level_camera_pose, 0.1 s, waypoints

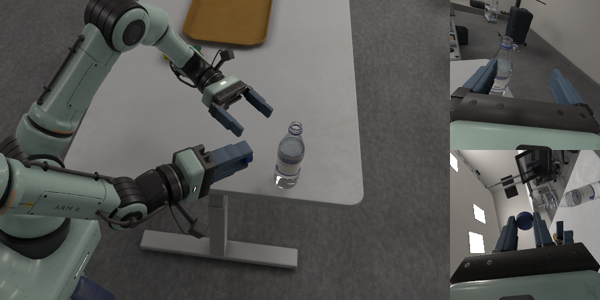R 31 605 471, 85 12 52, -17 98 5, 30. L 67 726 671, 69 18 -70, -68 -16 -71, 94. Camera 929, 0 78 63, 100 0 0
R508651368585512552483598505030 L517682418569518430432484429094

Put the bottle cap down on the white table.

R507651374576488564490595531000 L506663419544519412418469452086
